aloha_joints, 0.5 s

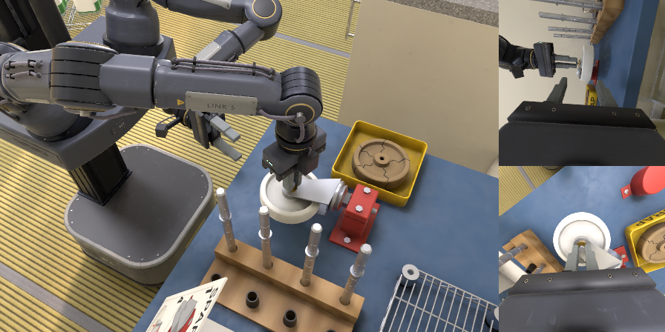R joints -3 63 27 46 -44 82 50, 645 -105 114, 1 0 -100, 40 92 0, 12. L joints 20 96 47 121 -24 -92 13, 489 -56 86, 95 -30 0, 0 0 -100, 56. Torso joints 481. Base. Camera 803 -538 778, -30 52 -80, 89 46 -3
[0.356, 1.682, 0.819, 2.114, -0.410, -1.600, 0.223, 0.51, -0.046, 1.108, 0.468, 0.808, -0.765, 1.437, 0.868, 0.11, 0.481, 0.000, 0.000, 0.000]

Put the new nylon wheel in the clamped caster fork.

[0.356, 1.682, 0.821, 2.114, -0.409, -1.600, 0.222, 0.51, -0.091, 1.093, 0.342, 0.808, -0.655, 1.412, 1.835, 0.00, 0.480, 0.000, 0.000, 0.000]
